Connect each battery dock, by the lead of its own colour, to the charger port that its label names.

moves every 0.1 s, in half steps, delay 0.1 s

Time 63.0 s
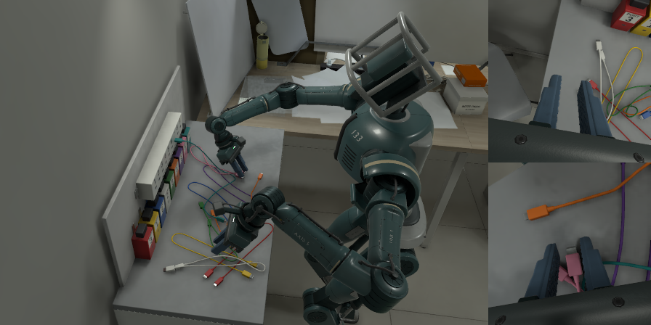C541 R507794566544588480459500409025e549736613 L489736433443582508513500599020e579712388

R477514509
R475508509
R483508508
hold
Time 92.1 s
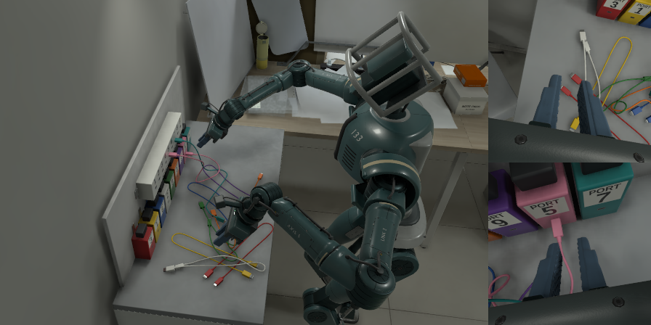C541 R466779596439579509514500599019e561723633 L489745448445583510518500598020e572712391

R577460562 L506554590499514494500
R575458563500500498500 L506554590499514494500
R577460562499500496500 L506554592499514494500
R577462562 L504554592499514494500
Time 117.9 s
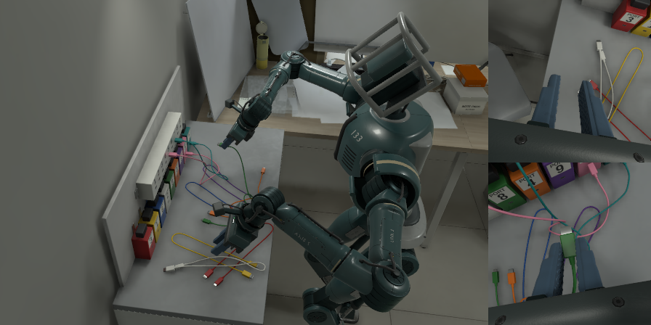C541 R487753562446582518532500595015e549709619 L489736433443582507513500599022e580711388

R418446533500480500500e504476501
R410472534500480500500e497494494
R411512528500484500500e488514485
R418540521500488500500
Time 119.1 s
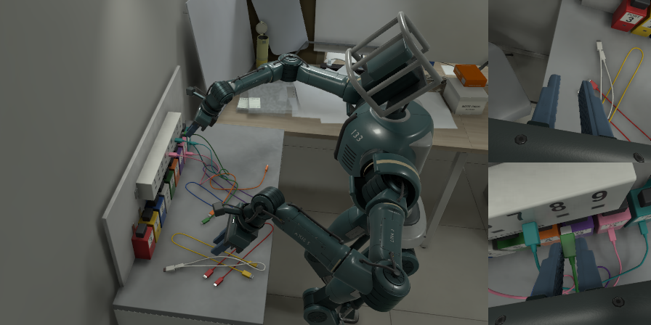C541 R457751571444582508515500599015e546709615 L488736433443582507513500599022e580711388

R488494502503498504500
R488498502
R488502502
R490504501
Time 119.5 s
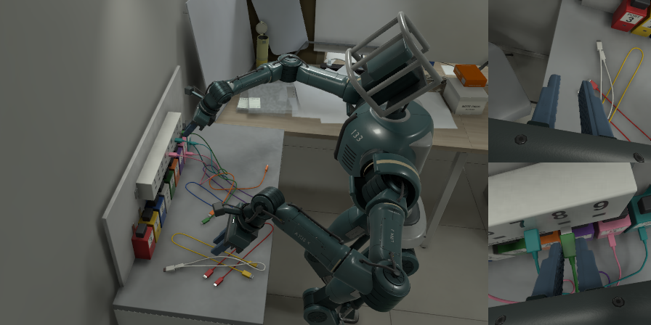C541 R455750572443582509514499599015e546709614 L489736433443582507513500599022e580711388

R492502501
R490502501
R486500502
R482500502
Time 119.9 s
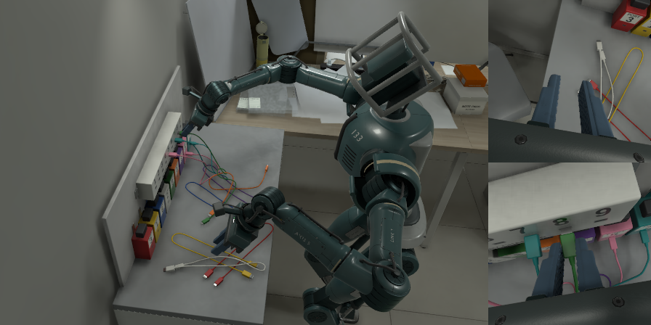C541 R453750572443582508514499599015e545710612 L489736433443582507513500599022e580711388

R478498505
R474498505
R471500506
R476498505
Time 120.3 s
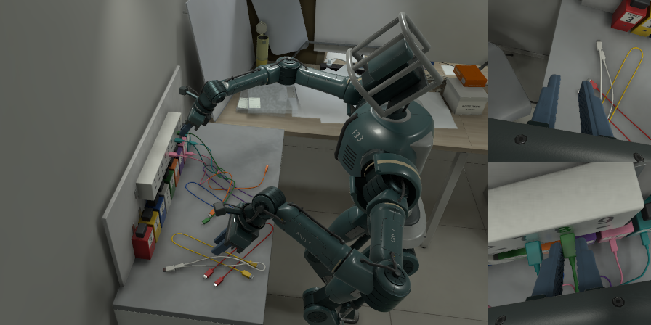C541 R452750572445583508514499599015e544710610 L489736433443582507513500599022e580711388

hold
hold
R488498504
R498498502
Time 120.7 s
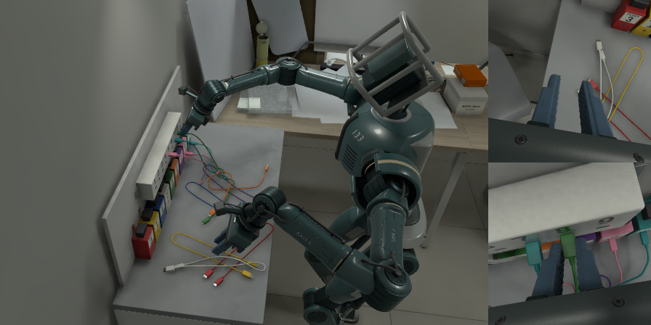C541 R452750572445583509514499599015e544710610 L489736433443582507513500599022e580711388

R500498502
R500498502501500504510
R498498500500500502507
R500498500
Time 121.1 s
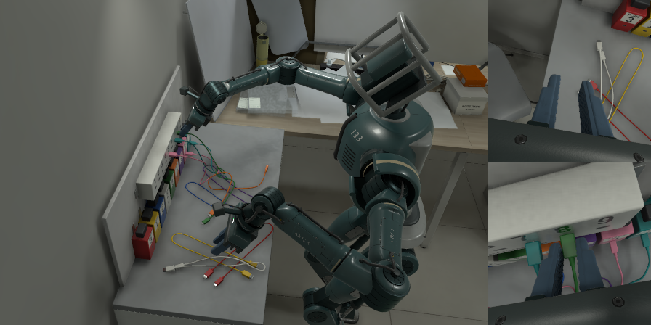C541 R452750572443582509514499599021e544710611 L488736432443582507513500599022e580711388

hold
hold
hold
R508488499
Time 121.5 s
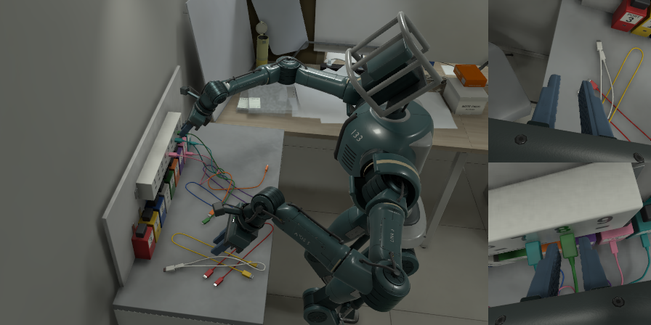C541 R452750572443581509514499599022e544710612 L489736433443582507513500599022e580711388

R522472497e510480515
R543458488500498500500e518472526
R559456476500494500500e518470526
R560470452500484498500
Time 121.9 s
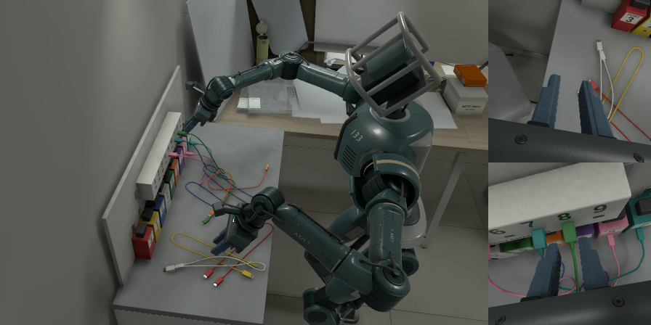C541 R460743570442581507512499599022e547705616 L489736433443582507513500599022e580711388

R553490426500474498500
R540502408500468500500
R533510401500464500500
R527516402500462498500
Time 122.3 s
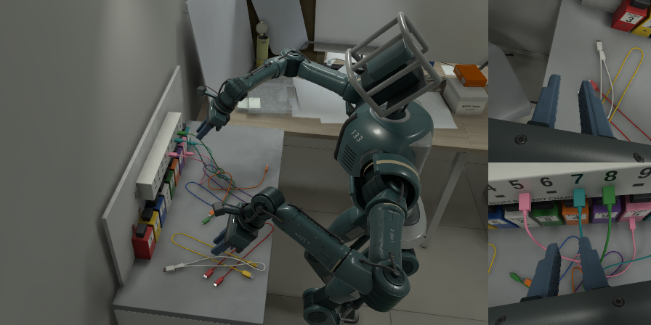C541 R469742554442581497493499600022e547705616 L489736433443582507513500599022e580711388

R525524404498462498500e484510472
R524536410498464500500
R525548416500464500500
R524560422500464500500
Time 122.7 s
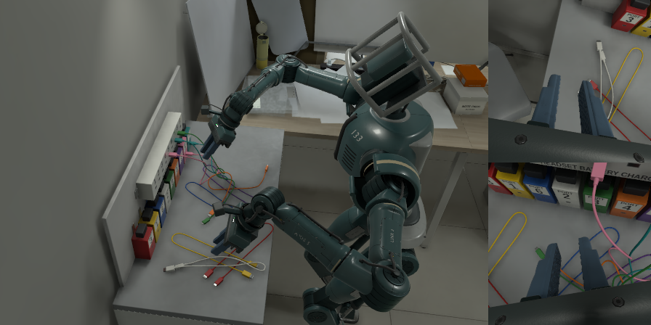C541 R475749532446582479463499593022e543709608 L489736433443582507513500599022e580711388

R523566428500464500500
R519574433500462498500
R516578439498462498500
R507586451498466500500e495548476
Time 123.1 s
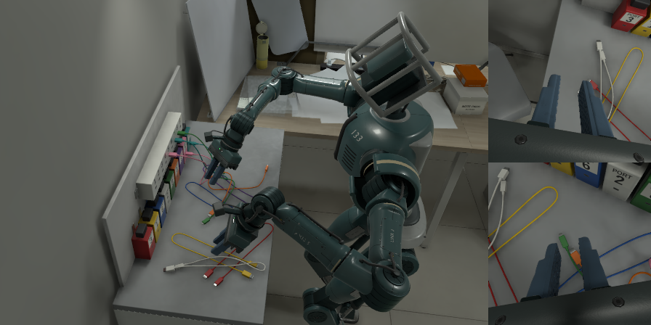C541 R479765518455582465439500580022e541719602 L489736433443582507513500599022e580711388

R501592462500470500500e497548474
R493594475500480500500e499548474
R485590490e501546478
R484568498498498500500
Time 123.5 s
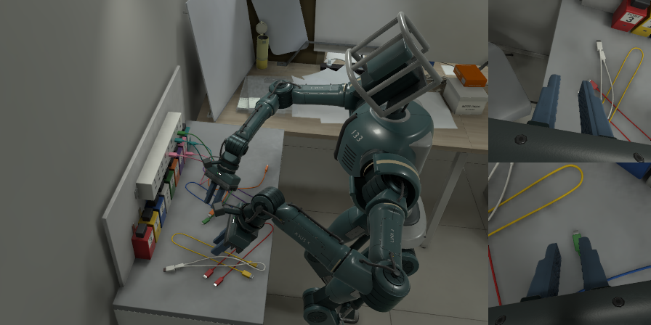C541 R478782512460582459428500570022e540726598 L489736433443582507513500599022e580711388

R488546502
R494524501
hold
hold
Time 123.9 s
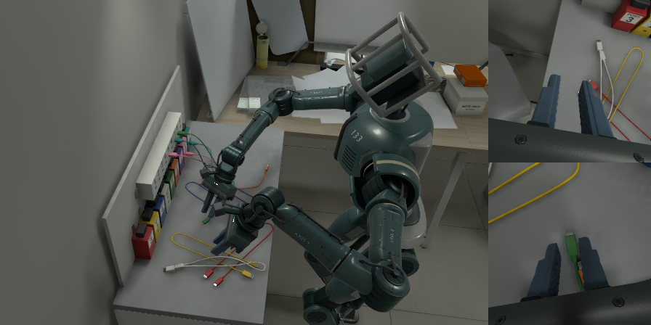C541 R476791512460582458428500569022e541733595 L489736433443582507513500599022e580711388

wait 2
R496512497
R493524495500502502500
R495530495
R498524498
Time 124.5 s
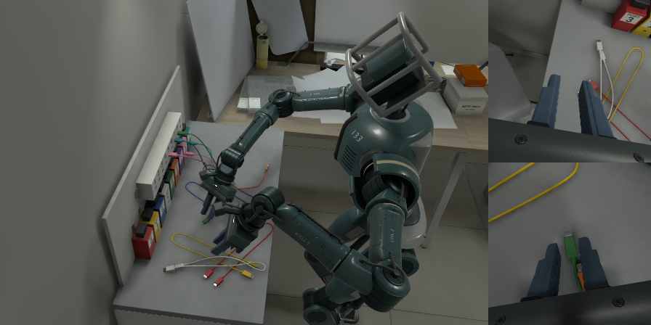C541 R475794512460582459428500570022e541734594 L489736433443582507513500599022e580711388

R500516500
hold
hold
R500500500502500500478
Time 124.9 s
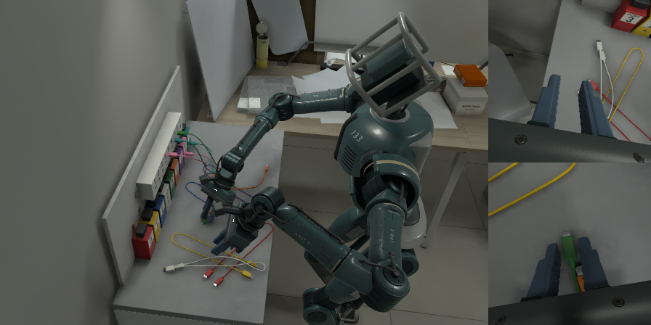C541 R475797511459582459429500570022e541736593 L489736433443582507513500599022e580711388

hold
R500498500500500500500
hold
hold
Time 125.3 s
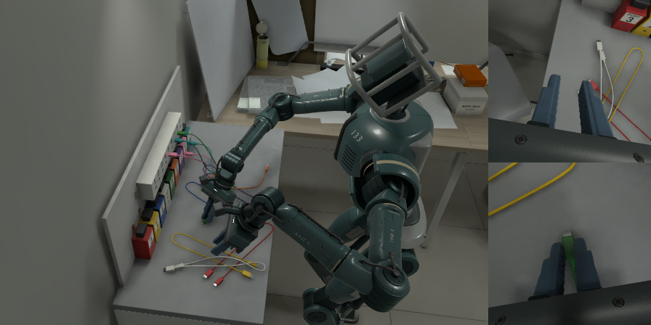C541 R475797511459582459429499570012e541736593 L489736433443582507513500599022e580711388

hold
hold
hold
R500484500
R500466500500502500500
